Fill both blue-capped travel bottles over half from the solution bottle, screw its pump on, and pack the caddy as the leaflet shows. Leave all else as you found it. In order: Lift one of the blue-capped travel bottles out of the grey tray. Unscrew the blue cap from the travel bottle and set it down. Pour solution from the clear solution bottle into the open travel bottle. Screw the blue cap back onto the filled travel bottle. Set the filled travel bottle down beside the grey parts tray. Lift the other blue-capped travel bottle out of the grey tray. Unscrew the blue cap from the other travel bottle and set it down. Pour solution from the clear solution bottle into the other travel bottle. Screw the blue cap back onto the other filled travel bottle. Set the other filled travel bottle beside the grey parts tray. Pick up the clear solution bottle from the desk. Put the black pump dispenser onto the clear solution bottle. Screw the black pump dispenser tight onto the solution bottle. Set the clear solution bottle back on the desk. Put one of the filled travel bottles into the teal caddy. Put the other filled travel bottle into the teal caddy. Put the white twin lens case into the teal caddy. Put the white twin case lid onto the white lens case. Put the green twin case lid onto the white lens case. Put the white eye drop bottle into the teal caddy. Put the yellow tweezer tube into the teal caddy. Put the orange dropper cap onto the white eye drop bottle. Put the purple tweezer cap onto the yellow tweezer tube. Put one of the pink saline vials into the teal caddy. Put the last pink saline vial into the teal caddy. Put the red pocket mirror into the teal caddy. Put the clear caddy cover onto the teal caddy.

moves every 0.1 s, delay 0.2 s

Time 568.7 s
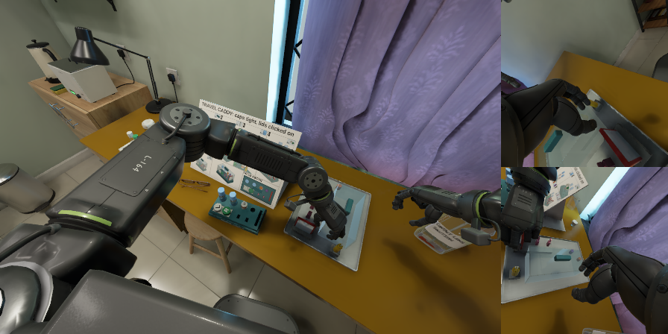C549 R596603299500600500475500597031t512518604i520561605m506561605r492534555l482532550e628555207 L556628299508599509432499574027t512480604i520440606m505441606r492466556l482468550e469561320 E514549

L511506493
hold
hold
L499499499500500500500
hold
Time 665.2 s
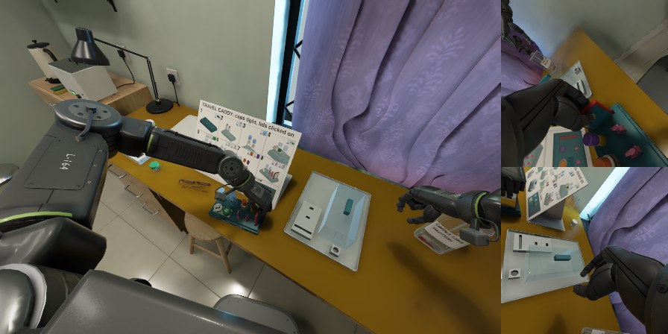C549 R596603299500600500475500597009t512524604i513554605m506537563r492533555l482533550e629555207 L508636318502600502408501540002t513470604i520455605m505455604r491464547l482467544e423555318 E514549

L499506499
L499506499
L500507500
L500506499
hold
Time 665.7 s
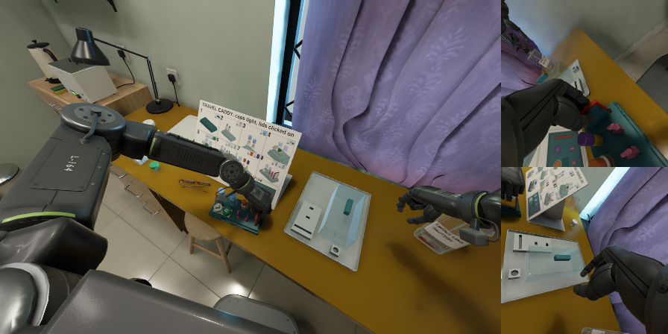C549 R596603299500600500475500597009t512524604i513554605m506537563r492533555l482533550e629555207 L508639318502600502408501540002t513470604i520455605m505455604r491464547l482467544e424558318 E514549

hold
L499499499
hold
hold
hold
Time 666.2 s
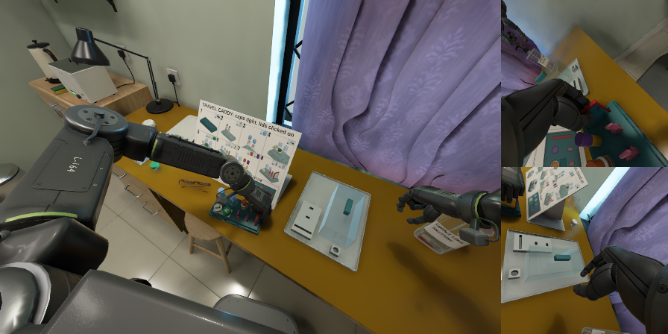C549 R596604300500600500475500597009t512524604i513554605m506537563r492533555l482533550e629555207 L508640318502600502408501540002t513470604i520455605m505455604r491464547l482467544e424558318 E514549

hold
hold
hold
L499500500
hold
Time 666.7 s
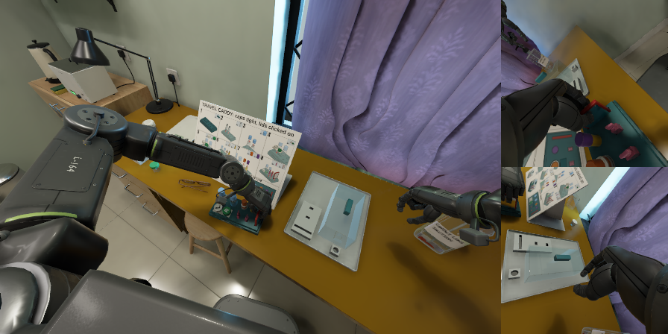C549 R596603299500600500475500597009t512524604i513554605m506537563r492533555l482533550e629555207 L508640318502600502408501540002t513470604i520455605m505455604r491464547l482467544e424558318 E514549

hold
hold
hold
hold
hold
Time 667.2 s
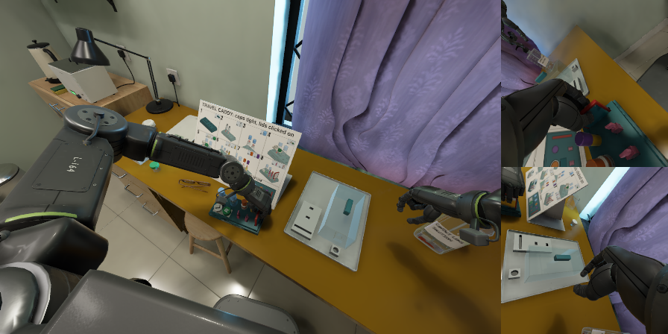C549 R596603300500600500475500597009t512524604i513554605m506537563r492533555l482533550e629555207 L508640318502600502408501540002t513470604i520455605m505455604r491464547l482467544e424558318 E514549

hold
hold
hold
hold
hold
